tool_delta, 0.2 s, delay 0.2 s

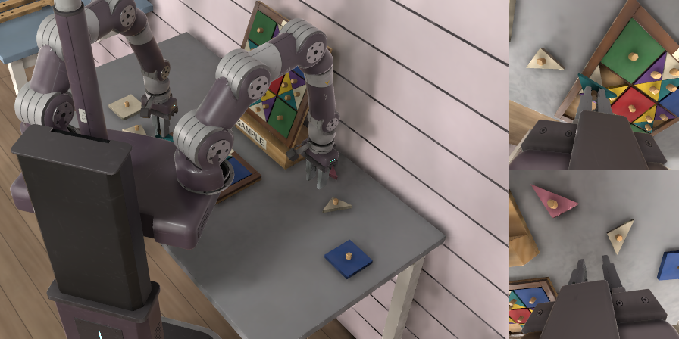R 184 1311 1326, -1 100 1, 65 1 -76, 32. L -261 1311 1527, -1 100 -1, 88 0 -48, 13. Base. Camera 1389, 1 69 72, 100 -1 0

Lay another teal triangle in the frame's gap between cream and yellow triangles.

R526560516499500509500 L513537516500500503488 B500500500
